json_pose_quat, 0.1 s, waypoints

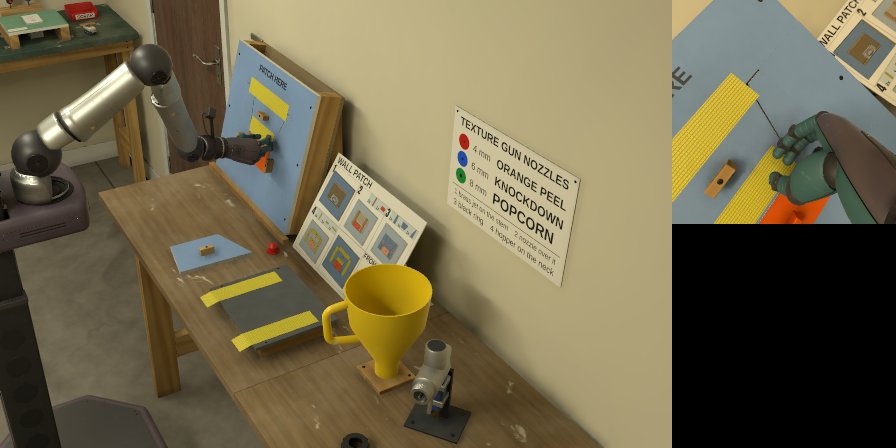R 699 96 241, 78 58 -21, 58 -81 -10, 15, tips 15 32 124, 24 62 125, 6 62 125, -10 40 66, -21 39 59. Base. Camera -215 -1934 1334, 42 74 -53, 87 -49 1
{"arm": {"position": [0.699, 0.096, 0.241], "rotation": [0.229, -0.749, -0.206, -0.587], "gripper": 0.015, "thumb": [0.015, 0.032, 0.124], "index": [0.024, 0.062, 0.125], "middle": [0.006, 0.062, 0.125], "ring": [-0.010, 0.040, 0.066], "little": [-0.021, 0.039, 0.059]}, "base": [0.000, 0.000, 0.000]}

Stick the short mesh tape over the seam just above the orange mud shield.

{"arm": {"position": [0.715, 0.144, 0.241], "rotation": [0.237, -0.753, -0.194, -0.583], "gripper": 0.014, "little": [-0.021, 0.040, 0.058]}, "base": [0.000, 0.000, -0.001]}
